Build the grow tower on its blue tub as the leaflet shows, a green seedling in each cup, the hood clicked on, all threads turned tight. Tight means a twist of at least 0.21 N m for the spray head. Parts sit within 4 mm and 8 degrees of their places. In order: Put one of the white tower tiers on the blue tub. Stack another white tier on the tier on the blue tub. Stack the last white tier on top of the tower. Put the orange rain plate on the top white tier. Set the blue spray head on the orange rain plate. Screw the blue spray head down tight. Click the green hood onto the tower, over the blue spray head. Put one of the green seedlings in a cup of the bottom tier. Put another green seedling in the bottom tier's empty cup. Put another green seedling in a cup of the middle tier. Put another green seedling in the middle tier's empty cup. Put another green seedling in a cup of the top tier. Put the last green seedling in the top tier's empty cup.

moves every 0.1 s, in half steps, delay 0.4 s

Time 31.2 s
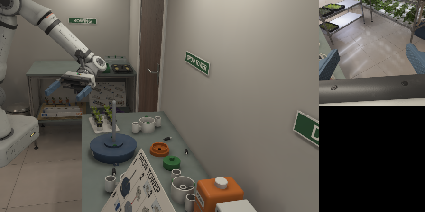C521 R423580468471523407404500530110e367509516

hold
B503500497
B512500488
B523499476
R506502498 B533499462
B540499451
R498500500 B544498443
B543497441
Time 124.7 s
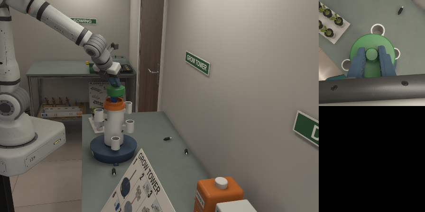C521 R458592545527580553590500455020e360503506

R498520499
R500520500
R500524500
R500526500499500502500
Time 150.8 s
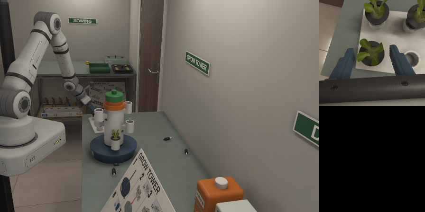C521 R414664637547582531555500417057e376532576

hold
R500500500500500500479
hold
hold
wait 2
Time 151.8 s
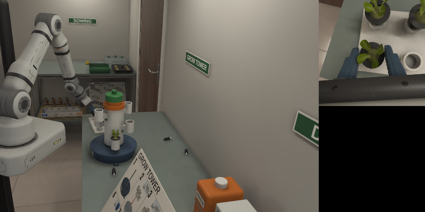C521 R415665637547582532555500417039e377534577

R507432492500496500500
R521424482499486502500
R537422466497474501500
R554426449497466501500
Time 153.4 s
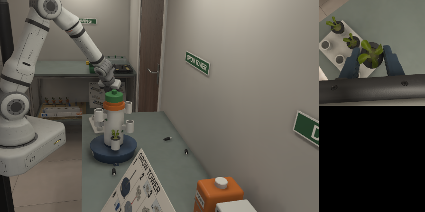C521 R451628607517582555596501470037e391512535

R578474422498460499500
R573476420498462499500
R567478418498460499500
R558482412498460499500
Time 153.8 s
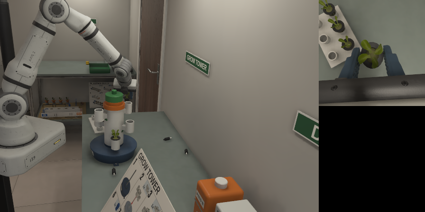C521 R468622593501581558600500498037e402514528

R548486406498460499500
R533490401500460500500
R515496397499460502500
R503500395497462501500
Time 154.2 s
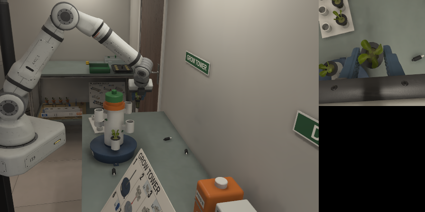C521 R482618577485582556597499526037e413519523

R497502399498464499500
R496502416498468499500
R494504439499476502500
R495502465499486502500
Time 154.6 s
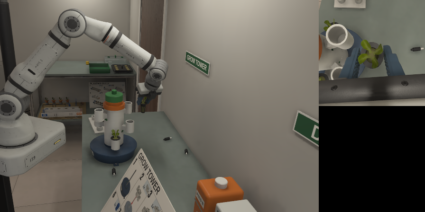C521 R488616557470582549586500552037e422525517

hold
hold
R499500502
hold
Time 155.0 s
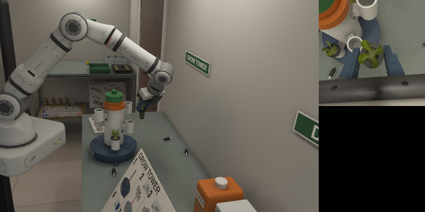C521 R487616542462582543575500567037e426527511

R498500499
R482500502
R465502505
R445506506
R436510507
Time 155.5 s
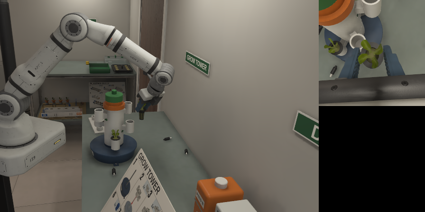C521 R487617540461582542573500568037e426527511

R449524506
R471538503
R492550499
R500552500
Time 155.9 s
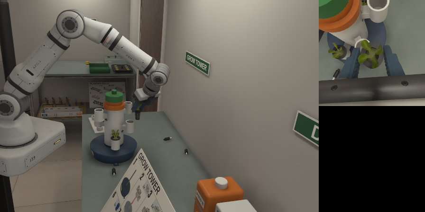C521 R481617541461582542573500568037e422524511

R500542500
R500530500
R500516500
hold
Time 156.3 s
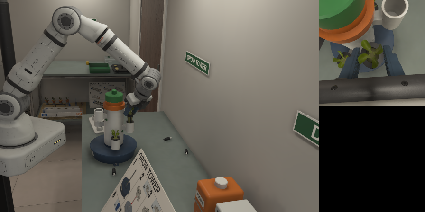C521 R474624542461582542573500568037e420523511

hold
R500500500500500500518
hold
hold
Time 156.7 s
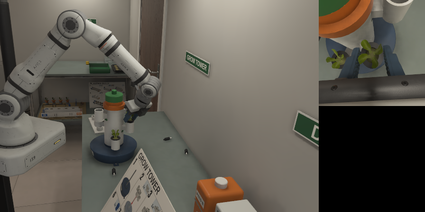C521 R474631542461582542573500568037e424525511

hold
R501496498
R507484492
R514466486
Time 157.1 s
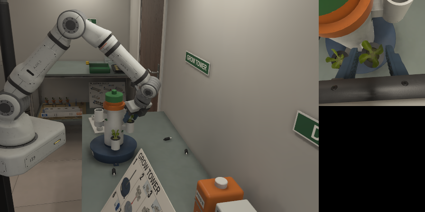C521 R474631542461582542573500568048e424525511

R524444485498504499500
R531426496498508499500
R532418530500518500500
R523422567500528500500
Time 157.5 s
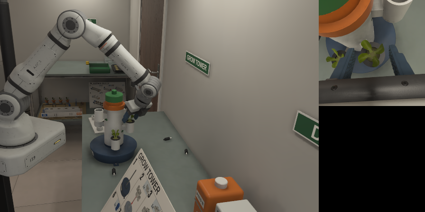C521 R474630541461582542573500568055e423525511

R508444598500534500500
R494466613500536500503
R478490617500536500500
R464506615503536499505
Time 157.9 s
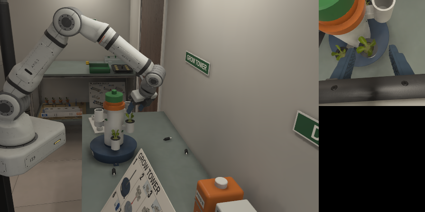C521 R480617541464582544577501564055e420522510

R452518608503536499500
R445528602503536499500
R442542592503536499500
R439552584503534497500
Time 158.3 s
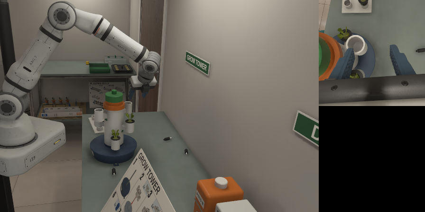C521 R480609559473583550589501546058e413518517

R434562574505534498500
R430568567505534498503
R430576556503534499500
R432580548500534500500
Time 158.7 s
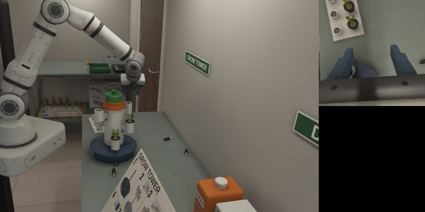C521 R469614583489582556598500520060e404514523

R437582540499534502500
R446578532497532503500
R459562520497524503500
R473542512497516503500
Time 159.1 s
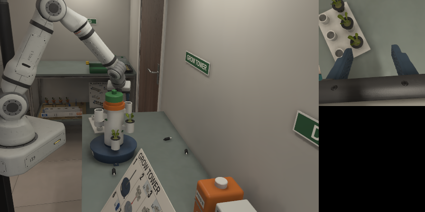C521 R456628597504581559600498496063e398513529

R487520506
hold
hold
hold
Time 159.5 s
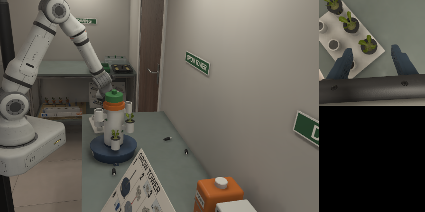C521 R445643603514582555597499475063e398516539

hold
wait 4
R502512505500502500494
R504528512
R505552521500500500500
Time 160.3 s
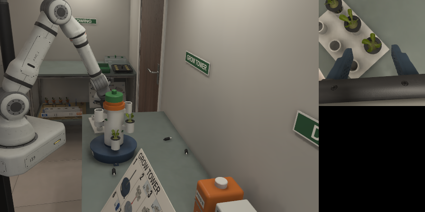C521 R443646604515583554596500472063e399517541

R507566524
R507566524
R505558521
R505542517
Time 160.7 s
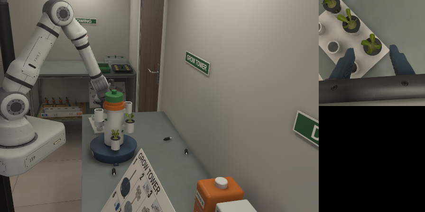C521 R443648605516583554596500471057e400518542

R503528510
R502512505
hold
R500500500
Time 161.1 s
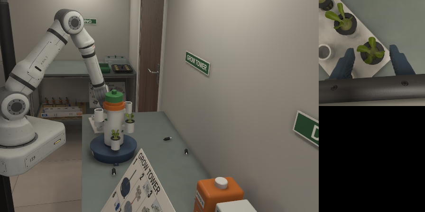C521 R445662610516583554596500472057e408527552

hold
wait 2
R500500500500500500479
hold
hold
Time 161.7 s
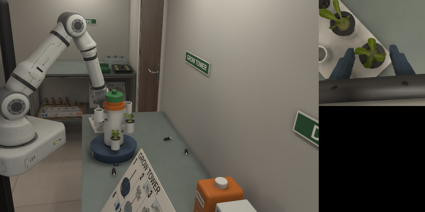C521 R445665611516583554596500472057e410530554

hold
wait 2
R500496500
R500480500
R500460500
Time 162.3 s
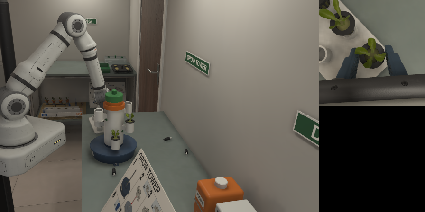C521 R445665611516583554596500472041e410530554

R501438496500504500500
R501426492499510502500
R504424482497522503500
R505430474497534503500
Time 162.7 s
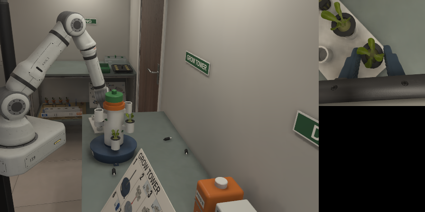C521 R445662611516583554596500472037e409529554

R504438470497540503500
R502444469497542503500
R502448469497540501500
R500452468497540501500
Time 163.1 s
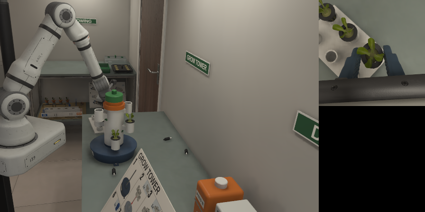C521 R446648608520584551593501462037e401520546

R499456466500542500500
R495460465498542499500
R494464464498542499500
R491468465498540499500
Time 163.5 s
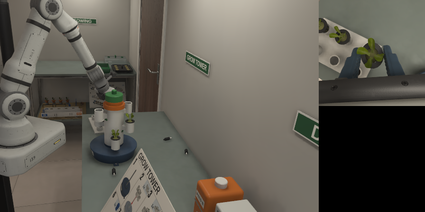C521 R447637602532585542578501438037e391513538

R492474463501540498500
R490476463501540498500
R488480462501542498500
R486482461501542498500
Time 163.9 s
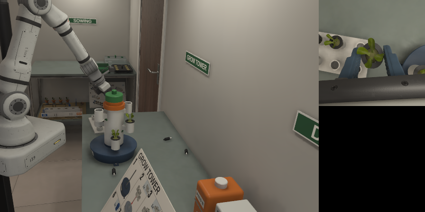C521 R446630596542585532560501420037e382508532

R487484459499542497500
R487484459499540497500
R484486461501540498500
R484488461501540498500
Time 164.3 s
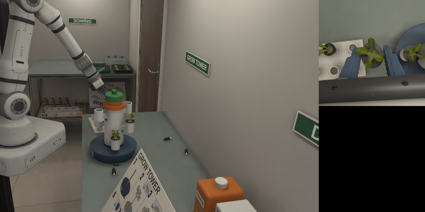C521 R443624587551584517532501405037e376506527

R482488460500542500500
R482488460498542499500
R480490459498542499500
R480490459500540500500
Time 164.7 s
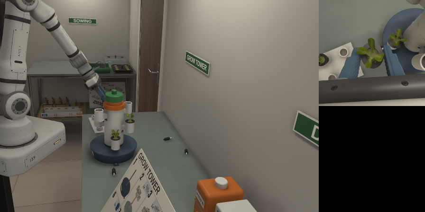C521 R440621579555583502504500400037e373505524

R480490459500540500500
R480488459500540500500
R482490462500540500500
R482492466500536500500
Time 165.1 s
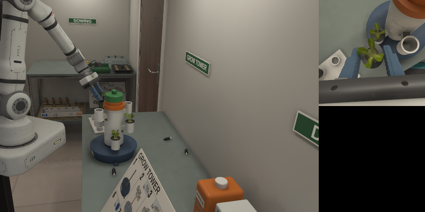C521 R436619571554583486475500403037e371505523

R486494474498528499500
R491496484498518499500
R494498492500510500500
hold
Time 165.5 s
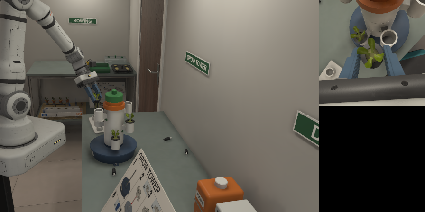C521 R432617563548583472449500414037e370504521

R501500498
hold
hold
hold
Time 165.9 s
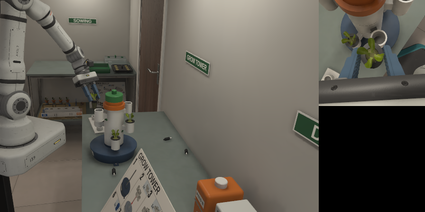C521 R431616560545583466440500420037e369504521

R509502486
R518504472
R530510457
R532516452
R523528464
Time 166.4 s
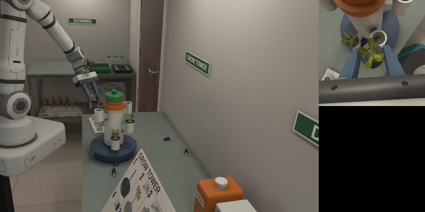C521 R431616560545583466440500420037e370504521

R512538483
R504548495
R502550501
R500542500
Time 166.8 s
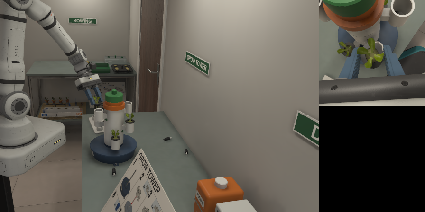C521 R436619553545583466440500420037e370504519

R498530499
R498514499
hold
hold
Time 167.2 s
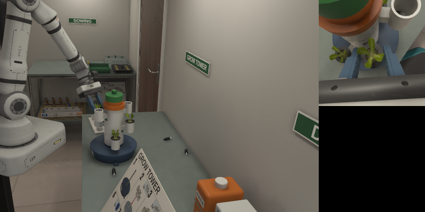C521 R437626550545583466440500420037e375506525

R500500500500500500518
hold
hold
hold
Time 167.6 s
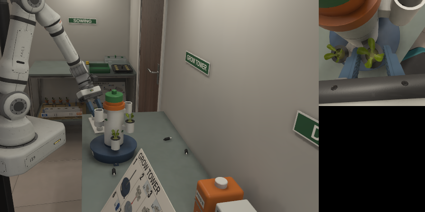C521 R437631550545583466440500420037e377507528

hold
hold
R496492505
R488476511
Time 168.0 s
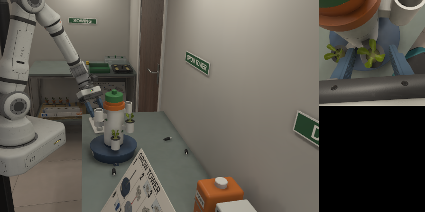C521 R437631550545583466440500420055e377507528

R476458521500496500500
R465442532500490500500
R465448541500480500500
R470468544500468500500
R478488545498462499500
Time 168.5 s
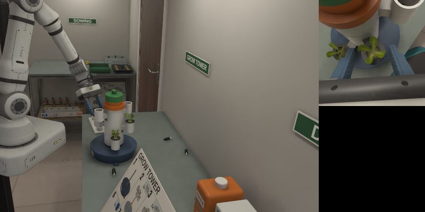C521 R436628552545583466440500420055e376506527

R486498546498458499500
R493504544500458500500
R499508544500458500500
R504510544500458500500
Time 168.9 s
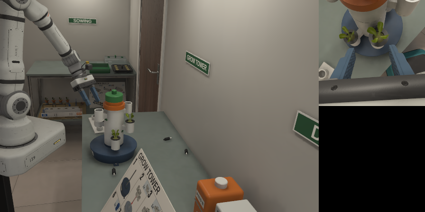C521 R430620559549583472451500413055e368504520

R506512544500458500500
R506512542500458500503
R508514543500458500500
R510514544500458500500
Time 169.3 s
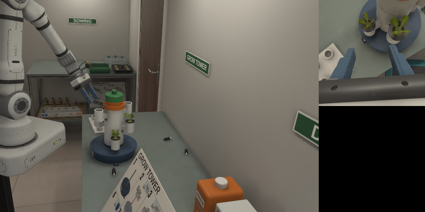C521 R428621569556582489481500402055e367504519

R512514544502458501500
R510514544501458503500
R511514542499458502500
R512512544499458502500
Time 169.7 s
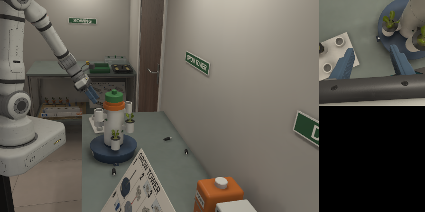C521 R430623578556582505510499401058e368504521

R512512544499458504503
R510512544499458504500
R511512542499460502500
R509514541499460502500
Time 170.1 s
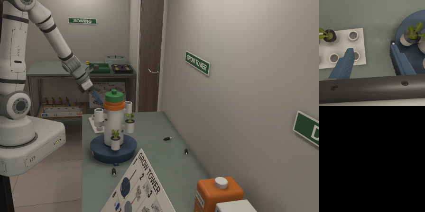C521 R432626586552583521539500408058e371505524

R511514542499458502500
R508518543501458503500
R509518541501458503500
R507522541502458501500
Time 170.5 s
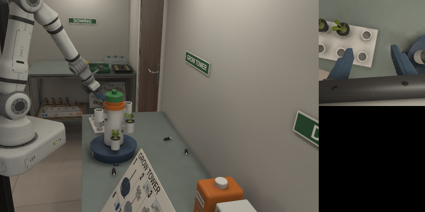C521 R434629594543584532560500420061e375506528

R507524541503458499500
R507526541503458499500
R506526538504458499500
R505528535504460499500
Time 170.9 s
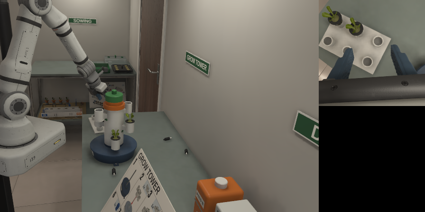C521 R436633604529585544583501444061e382509533

R504528537505460498500
R505528535503460497500
R505526534503460497500
R503520527503468499500
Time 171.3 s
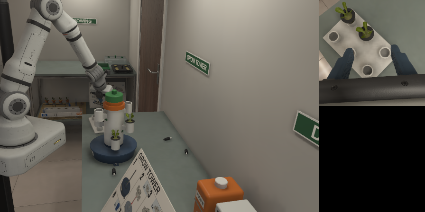C521 R437638612515584553596502471061e390513539

R502514520500476500500
R500508511500486500500
hold
hold
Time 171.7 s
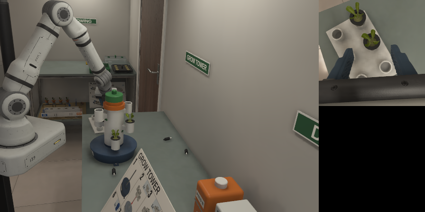C521 R438644619501582557600500498061e399519546

hold
hold
hold
R500512506500500500496
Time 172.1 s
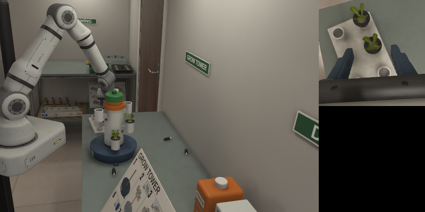C521 R438646621496582557600500506061e402522548

R500528513
R499552521
R498566525
R497568527
R498558525
R500542517
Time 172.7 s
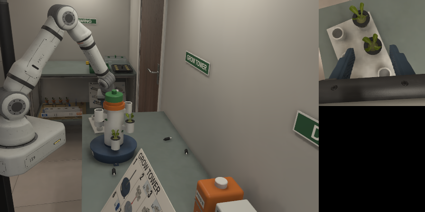C521 R438648622496582557600500506057e403523550

R500528511
R501514504
R499504502
hold
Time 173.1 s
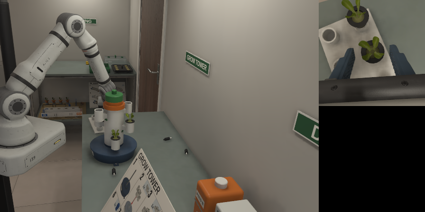C521 R438661627496582557600500506057e408532559

hold
R500500500500500500480
hold
hold
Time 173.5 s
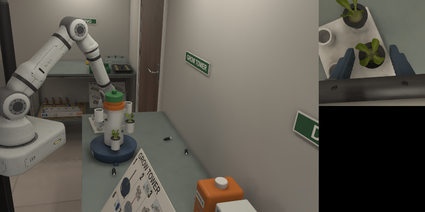C521 R438665628496582557600500506057e410535561

hold
hold
hold
R500490500
R500472500
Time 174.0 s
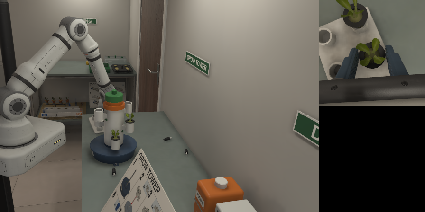C521 R438665628496582557600500506043e410535561

R501452498500498500500
R503434492501494498500
R510432484503484499500
R519442471502472501500
